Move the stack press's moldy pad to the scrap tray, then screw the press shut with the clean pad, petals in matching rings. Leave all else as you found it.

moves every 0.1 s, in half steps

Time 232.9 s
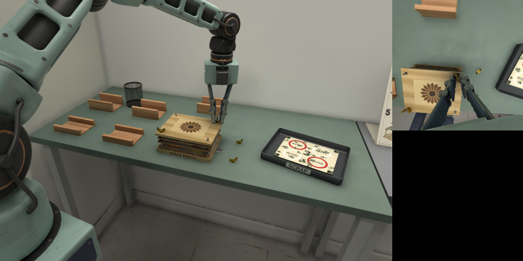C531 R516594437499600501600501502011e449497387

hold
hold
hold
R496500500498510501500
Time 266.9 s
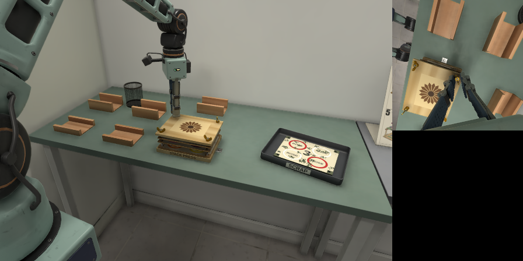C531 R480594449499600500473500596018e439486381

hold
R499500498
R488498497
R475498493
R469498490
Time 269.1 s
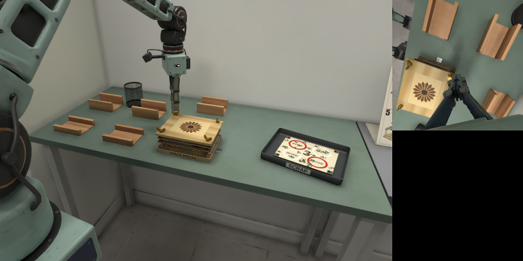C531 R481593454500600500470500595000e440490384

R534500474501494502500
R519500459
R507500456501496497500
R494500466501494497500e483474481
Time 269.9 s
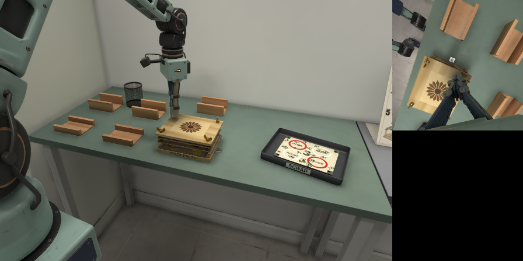C531 R480593443499600500463499593000e437481378

R473500527500494500500
R478500540500494500500
R489500544500496500500
R504500538500496500500
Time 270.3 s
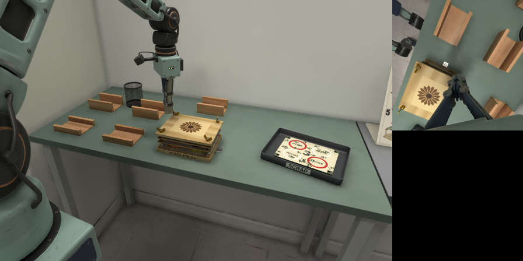C531 R474593450499600500460500591000e436485381

R525500528500494500500
R541500523500494500500
R544502511500496500500
R535502495501496502500
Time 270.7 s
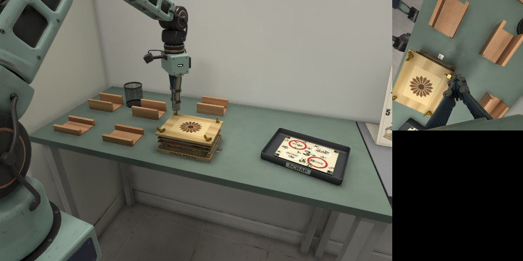C531 R480593455499600500456500590000e441490384

R529500476502496499500
R525500463502494499500
R516500456500494500500
R499500463500496500500
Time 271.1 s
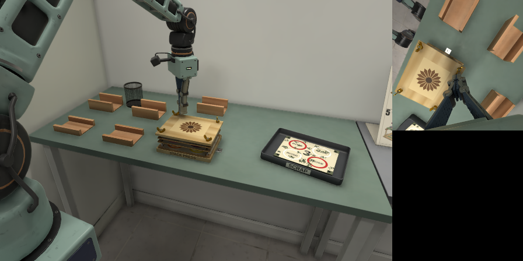C531 R487593448499600501453499588000e443486381

R476498471500496500500
R460498474500494500500
R458500484497494499500
R465500500497496499500
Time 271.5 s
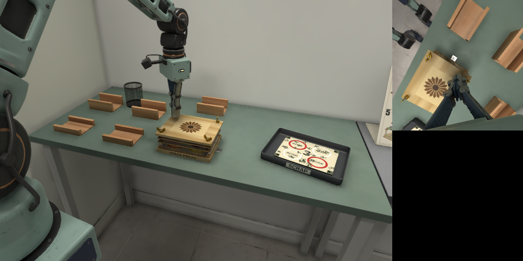C531 R480593442500600501449499586000e439481377

R468502523498496501500
R473500538501494502500
R482500543501494502500
R498500536500496500500
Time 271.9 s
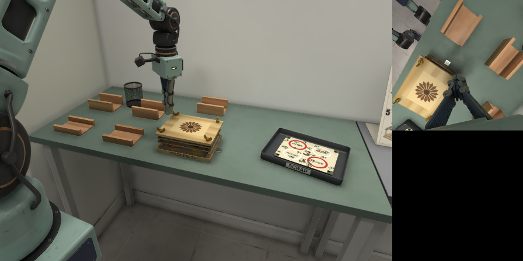C531 R474593449499600500446499584000e437484380

R521500532500496500500
R537502530500496500500
R541502519500496500500
R538500501502494499500
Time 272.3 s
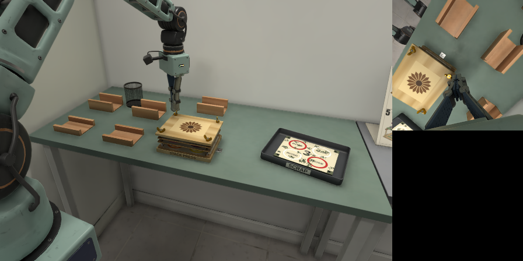C531 R480593455499600499444500583000e442490384

R533498481502494499500
R529500466500496500500
R520500461500496500500
R504500463500494500500
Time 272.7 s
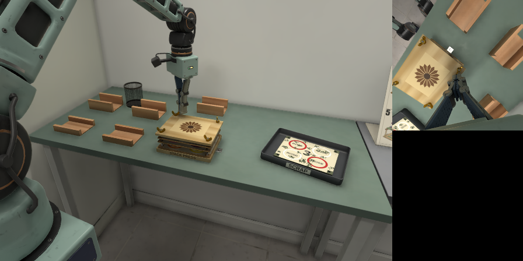C531 R487593449499600500441499580000e445487381

R481500467500494500500
R467500469500496500500
R460500478500496500500
R463498496498494501500
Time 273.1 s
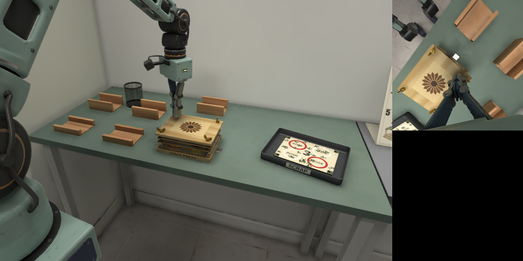C531 R482593443499600501438499578000e441481376

R466500517498494501500
R467500534500496500500
R476500539500496500500
R494502536500494500500
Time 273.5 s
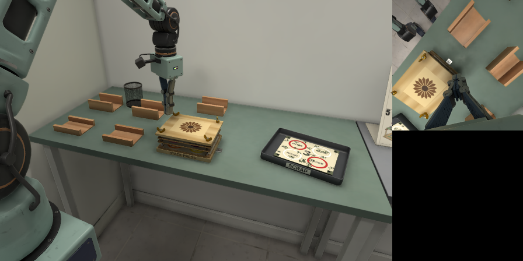C531 R474593448499600500435500576000e439483379

R517502534500494500500
R532500534500496500500
R537500525500496500500
R535502511501496502500
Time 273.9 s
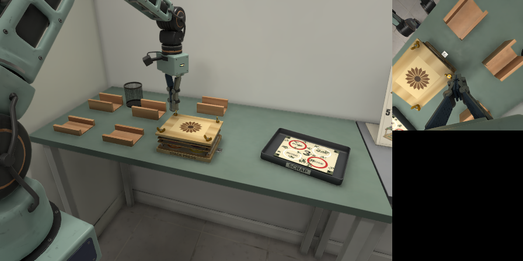C531 R480593455499600499432500573000e443489383

R526504504
R519506505502498499500
hold
R503502501
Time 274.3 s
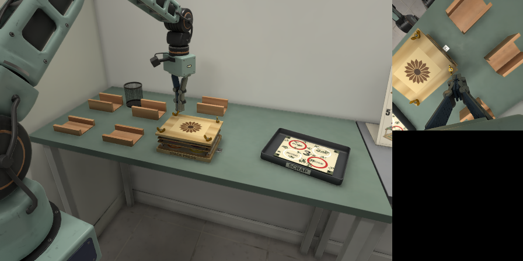C531 R484594456499600500431499572000e445491384

hold
hold
R500500500500500500523
hold
hold
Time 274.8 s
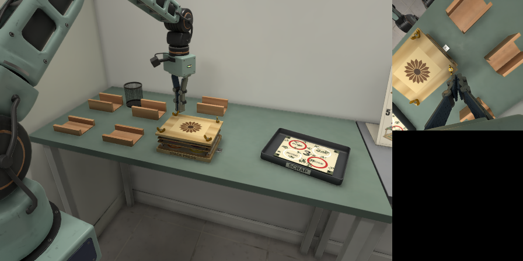C531 R484594456499600500431499572002e445491384

hold
hold
hold
R502500495500506500500
